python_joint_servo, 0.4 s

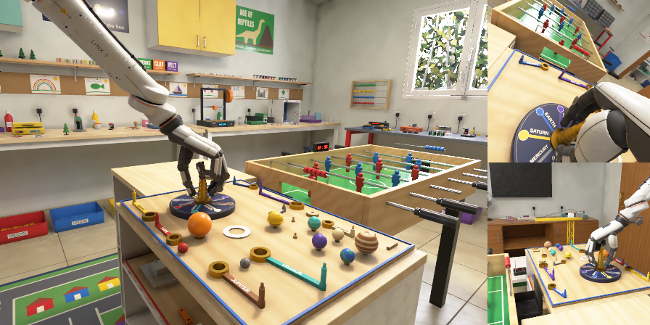R joints -10 20 115 -62 24 72, 658 56 845, 1 0 -100, 95 -32 0, 33, tips 21 39 177, 34 94 178, 8 94 178, -14 57 94, -30 55 84. Torso joints 452. Base. Camera 292 -677 1101, 56 80 -21, 82 -57 2
arm.servo_j([-0.176, 0.347, 2.002, -1.080, 0.417, 1.250])
arm.gripper.move(0.033)
arm.move_thumb(0.021, 0.039, 0.177)
arm.move_index(0.034, 0.094, 0.178)
arm.move_middle(0.008, 0.094, 0.178)
arm.move_ring(-0.014, 0.057, 0.094)
arm.move_little(-0.030, 0.055, 0.084)
torso.move(0.452)
base.move(0.000, 0.000, 0.000)

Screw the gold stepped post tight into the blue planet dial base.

arm.servo_j([-0.175, 0.346, 2.003, -1.084, 0.415, 1.256])
arm.gripper.move(0.022)
arm.move_thumb(0.021, 0.045, 0.177)
arm.move_index(0.034, 0.089, 0.178)
arm.move_middle(0.009, 0.088, 0.178)
